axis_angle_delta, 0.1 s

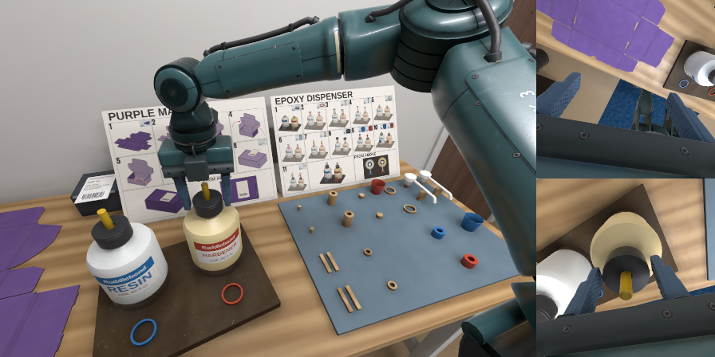R 469 -29 187, 0 0 -100, -18 -98 0, 63. L 412 442 423, 0 0 -100, 16 -99 0, 110. Base. Head -19 36. Camera 112 -28 488, 76 -26 -59, -32 -95 0

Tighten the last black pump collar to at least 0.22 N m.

right position: 0.0 0.0 0.0; rotation: 0.00 0.00 1.00 26.5
left position: 0.0 0.0 0.0
head: 0.1 0.0
